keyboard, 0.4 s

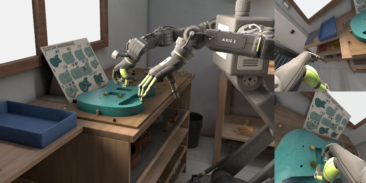R -70 390 1351, 0 100 0, -61 0 79, 14, tips 17 26 106, 17 67 107, 7 44 74, -10 41 64, -22 39 59. L 78 312 971, 1 100 -1, 99 0 14, 96, tips 15 12 123, 21 -106 124, 4 -106 125, -13 -107 122, -28 -104 102. Base. Camera 496, 0 29 96, 100 -1 0

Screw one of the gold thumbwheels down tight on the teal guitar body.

R> r7 middle -1 0 1 ring 0 0 1
